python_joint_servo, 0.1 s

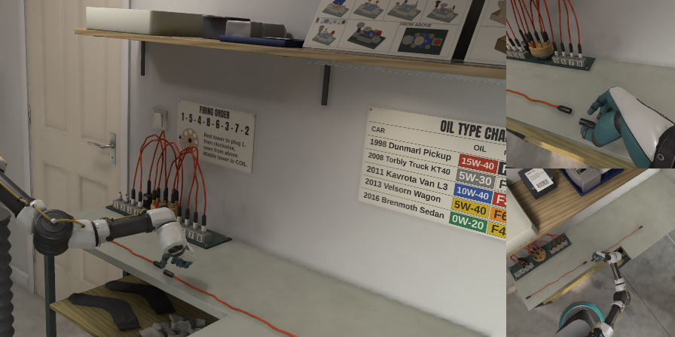R joints 20 57 69 97 -68 -12, 482 -491 852, 0 59 -81, 100 1 0, 15, tips 15 26 124, 15 68 125, 6 43 74, -10 40 66, -22 39 59. Torso joints 316. Base. Camera -604 -1735 1595, 74 63 -25, 66 -75 6
arm.servo_j([0.342, 0.992, 1.212, 1.686, -1.179, -0.215])
arm.gripper.move(0.015)
arm.move_thumb(0.015, 0.026, 0.124)
arm.move_index(0.015, 0.068, 0.125)
arm.move_middle(0.006, 0.043, 0.074)
arm.move_ring(-0.010, 0.040, 0.066)
arm.move_little(-0.022, 0.039, 0.059)
torso.move(0.316)
base.move(0.000, 0.000, 0.000)

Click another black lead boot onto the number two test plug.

arm.servo_j([0.376, 0.960, 1.171, 1.654, -1.196, -0.237])
arm.move_little(-0.021, 0.039, 0.059)
